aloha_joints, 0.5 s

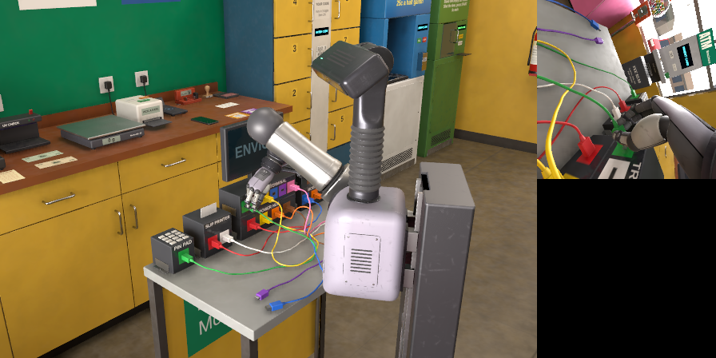R joints 127 1 -68 109 -98 95 8, 378 -377 972, 26 -8 -96, 38 92 2, 9, tips 13 29 104, 19 49 105, 4 53 106, -9 36 47. Torso joints 742. Base. Camera 21 1026 1617, 20 -91 -36, -98 -22 -1
[2.210, 0.025, -1.187, 1.900, -1.713, 1.656, 0.132, 0.12, 0.013, 0.029, 0.104, 0.019, 0.049, 0.105, 0.004, 0.053, 0.106, -0.009, 0.036, 0.047, 0.742, 0.000, 0.000, 0.000]

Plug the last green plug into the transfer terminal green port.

[2.189, 0.065, -1.177, 1.806, -1.734, 1.676, 0.139, 0.00, 0.012, 0.046, 0.098, 0.018, 0.044, 0.103, 0.004, 0.041, 0.101, -0.009, 0.037, 0.047, 0.742, 0.000, 0.000, 0.000]
